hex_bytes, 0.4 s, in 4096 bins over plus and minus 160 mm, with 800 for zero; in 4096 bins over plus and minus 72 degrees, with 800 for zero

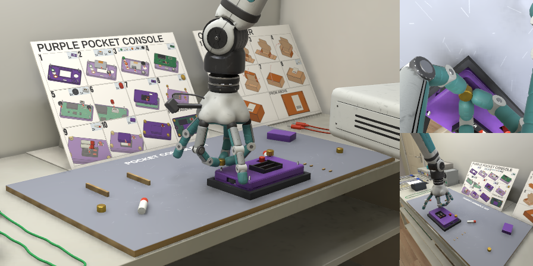R 49 368 1189, 0 100 0, 79 0 62, 12, tips 0 -14 132, 99 -32 139, 8 11 133, -8 12 133, -100 -33 138. Base. Camera 424, 1 25 97, 100 -2 0

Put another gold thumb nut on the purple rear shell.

7F47FF83F800800800FFF800800800800800800800800800800800800800800800800800800
